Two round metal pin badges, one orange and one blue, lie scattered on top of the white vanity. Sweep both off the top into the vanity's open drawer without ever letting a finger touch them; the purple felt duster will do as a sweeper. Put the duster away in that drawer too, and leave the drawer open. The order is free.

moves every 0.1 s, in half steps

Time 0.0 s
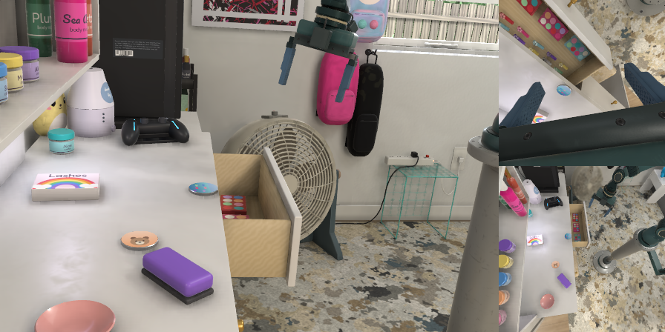C518 R531551521480598492590515459110

hold
R493504483502488502500
R482512458505470505500
R467522426509448509500
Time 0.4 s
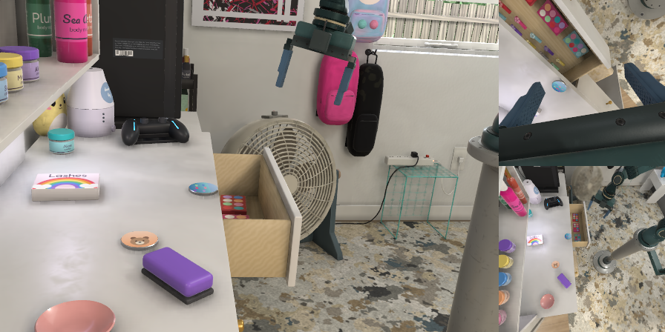C518 R529552516479597492594517470110

R458528403514430512500
R451532388516420514500
R451532384516416516500
R451532382515416518500
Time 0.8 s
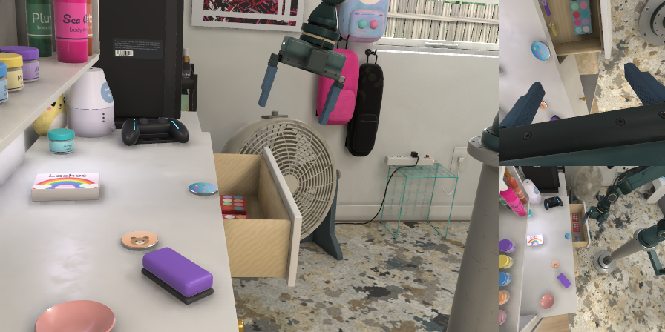C518 R521557498476597491596525514110

R448528380515416518500
R449528382517418518500
R446526380517416520500
R450522380517416520500
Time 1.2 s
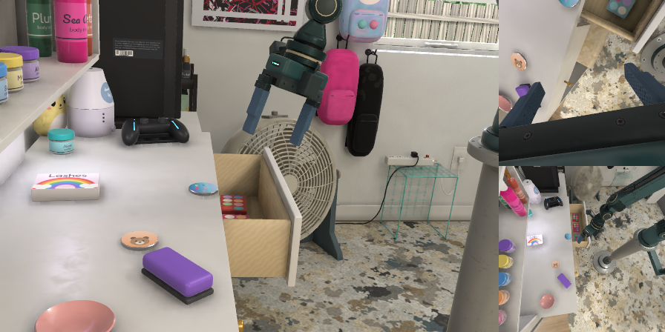C518 R512563476471595486570531564110

R448518380517416522500
R448516378517416522500
R448516380518418524500
R448514378518418524500
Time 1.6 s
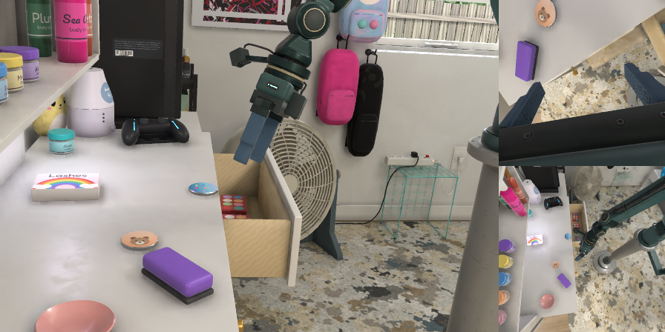C518 R501567450467592479514527595110

R450514380518418524500
R450520380518420526500
R452528382516420526500
R455540385514424526500
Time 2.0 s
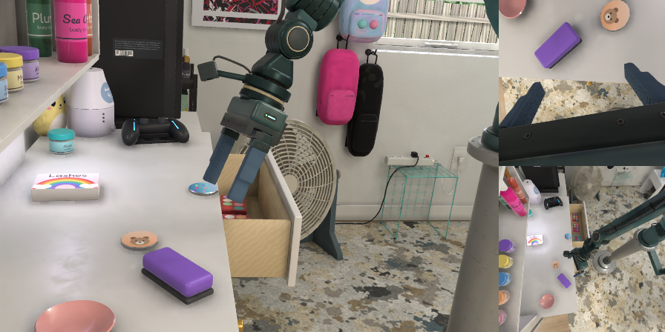C518 R492571427465589471460514591110

R456550395514430524500
R465556414511444521500
R475550439508460515500
R485534466503476510500
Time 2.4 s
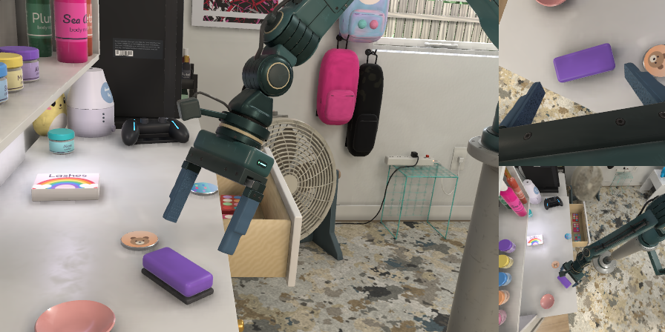C518 R486581412465587466431501573110

R494516485
hold
hold
hold
R490514497
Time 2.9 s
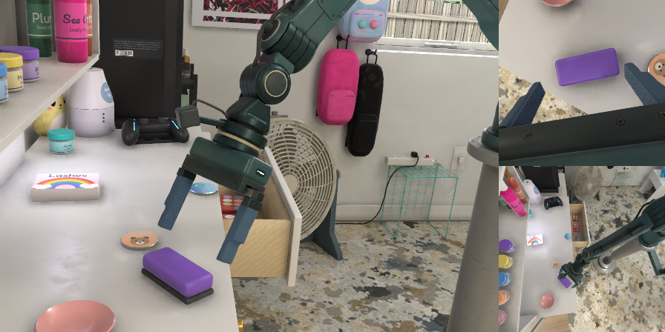C518 R485582411465587464429500571110

R479528495500502500500
R477538491
R482536490
R486534488
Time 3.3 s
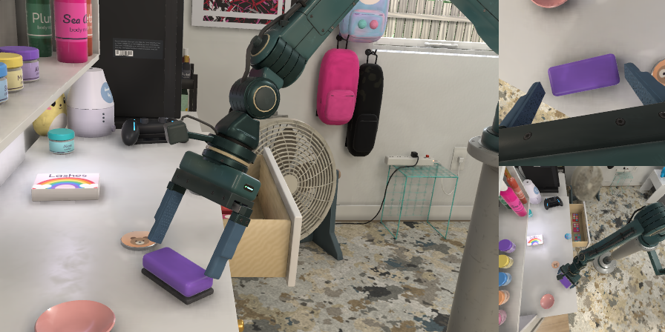C518 R482587410465587465430500571110

R486530488
hold
R495508497
hold
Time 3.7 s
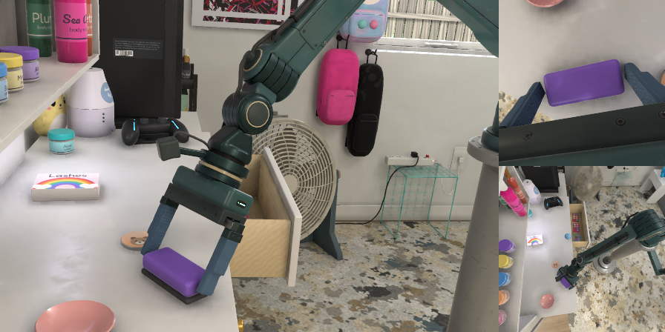C518 R480591408465587465430500571110

hold
hold
R500498500500500500460
R500498500500500500460
R500500500500500500460
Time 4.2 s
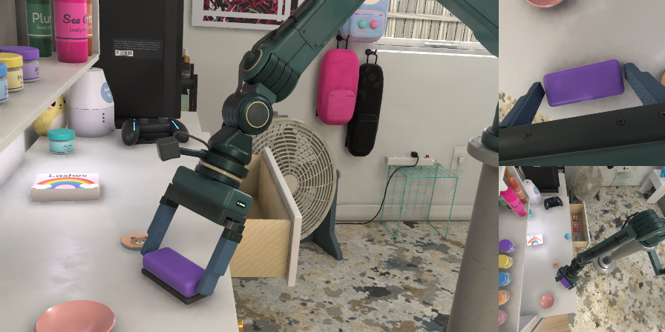C518 R480591408465587465430500571110

hold
hold
R500500500500500500490
R499490510500500500490
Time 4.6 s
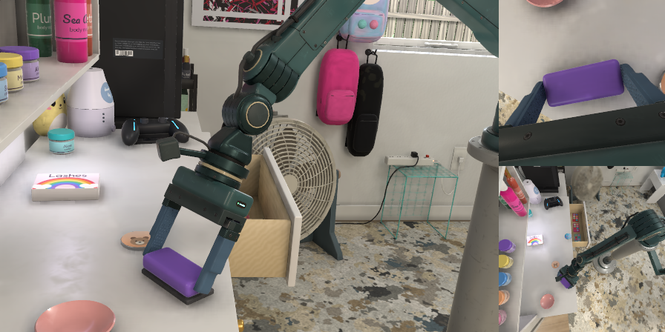C518 R480591408465587465430500571099

R496472527500500500490
R491460552500502500500
R487464575
R482478598
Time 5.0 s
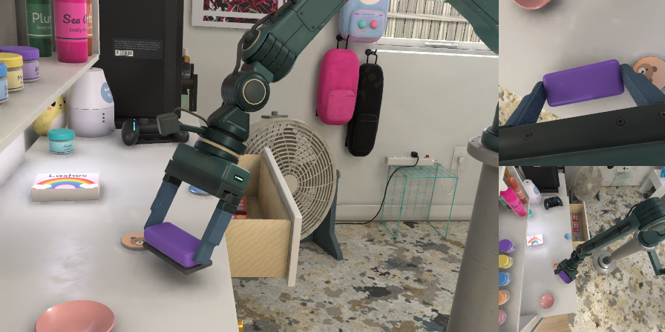C518 R478585419464587465431500572099

R478490612500502500500
R478498616
R479500618500504500500
R479500618
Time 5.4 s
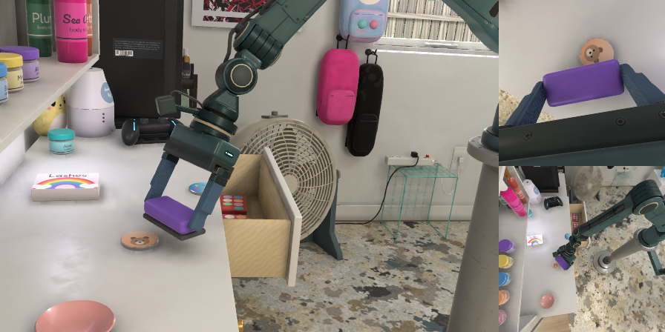C518 R474585440464587465432501573099

R479500618
R479500618502502500500
R478500616500504500500
R478502612
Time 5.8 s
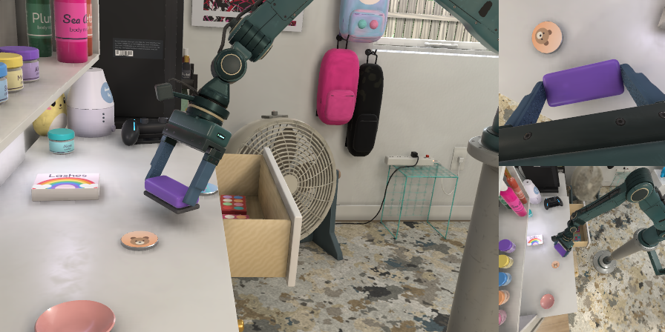C518 R470584462463587466433501574099

R479508608
R485512591502502500500
R488518568
R494516539
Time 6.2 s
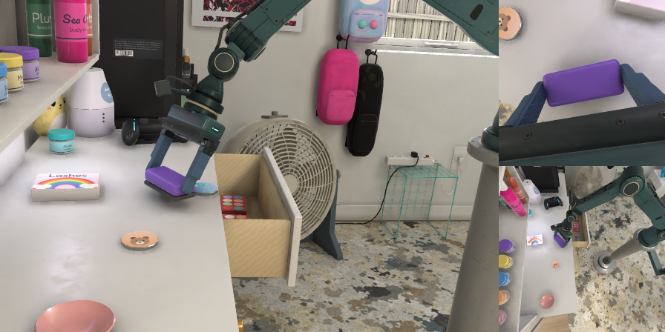C518 R467587478463587467434500575099

R497510519
R499504506
hold
hold
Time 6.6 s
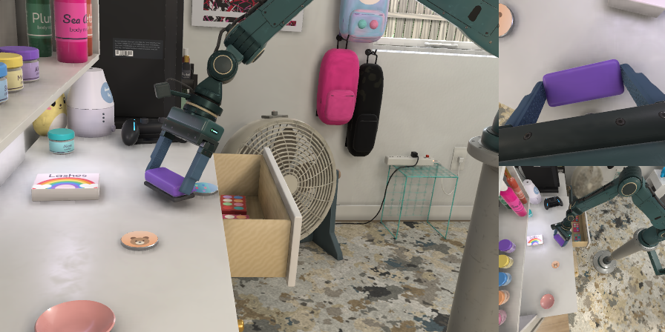C518 R467588480463587467434500575099

R507510505
R516522514
R537522531
R553510545
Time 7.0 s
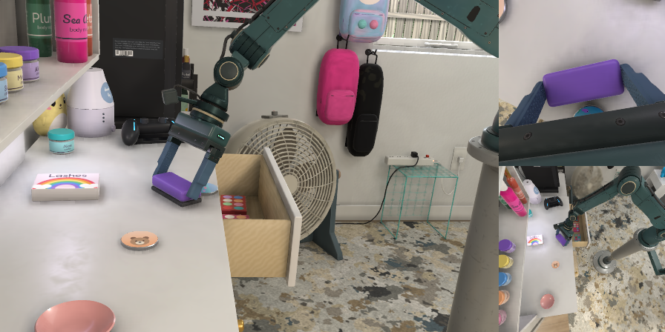C518 R471591484463587467434500575099

R569500561
R579500569
R575496568
R564490553
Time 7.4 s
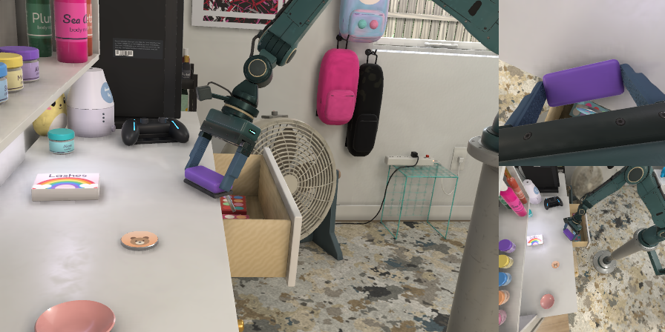C518 R485591496463587467434500575099

R538472525500496500500
R515460492500492500500
R486466445500484500500
R470482407500478500500
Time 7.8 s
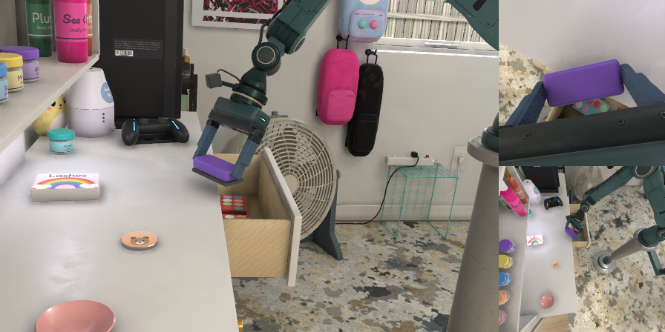C518 R486585492465587465429500570099

R461496384500472500500
R460500380498470500500
R460500380498470500500
R460500380500470500500
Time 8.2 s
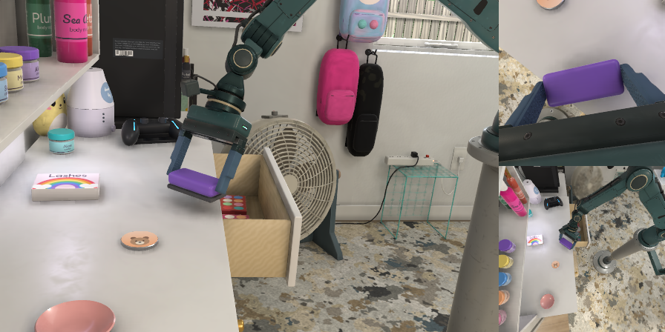C518 R479585470473587458417500555099

R461498382500472500500
R461500382500472500500
R461500384498472500500
R463500382498470500500
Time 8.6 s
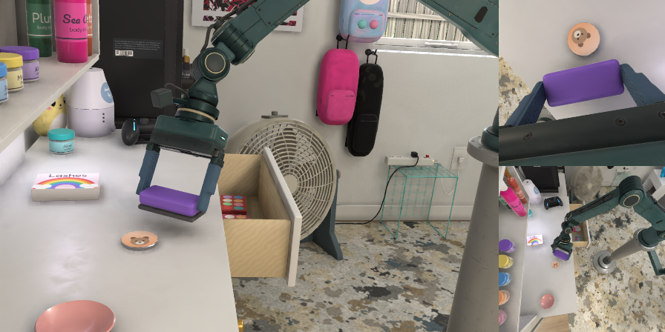C518 R472585448481587454408501539099

R463500384500470500500
R461500382500472500500
R462504390500474502500
R465508398498476502500
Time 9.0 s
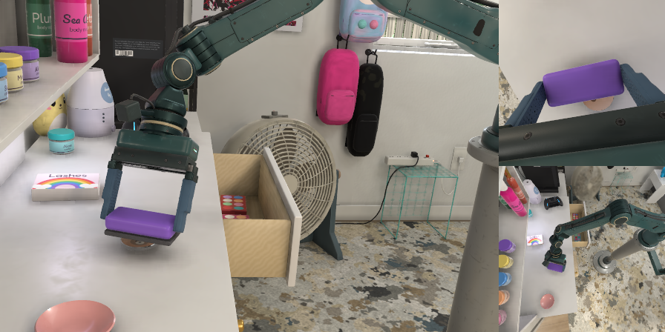C518 R465585426490587452402500521099

R474514419498482500500
R481518440498490500500
R489514467
hold
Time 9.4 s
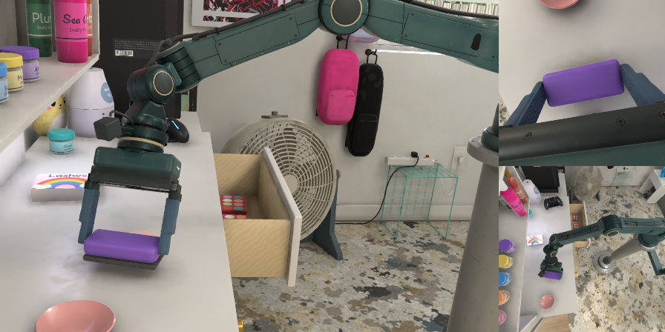C518 R462588416493587450401500515099

R498500500500500500500
hold
hold
hold
R499512510
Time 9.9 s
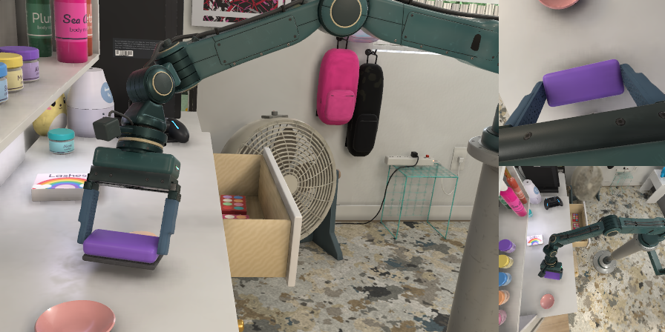C518 R462588416493587450401500515099

R501522524
R507522551
R513510575
R515502601
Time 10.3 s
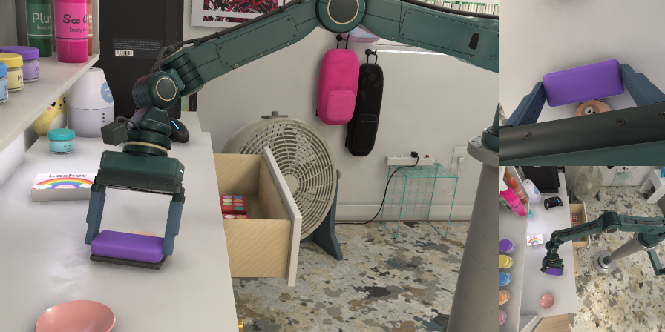C518 R463591424493586450401500515099

R516500613
R517500619
R519500618
R520500622
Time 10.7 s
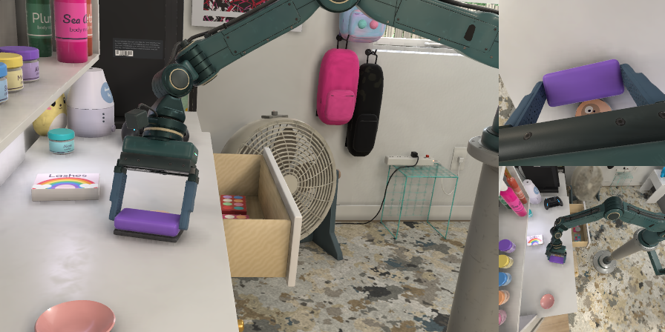C518 R466591446493586450401500515099

R518500621500502500500
R511500616500514500500
R504500613502532500500
R501500605502556500500
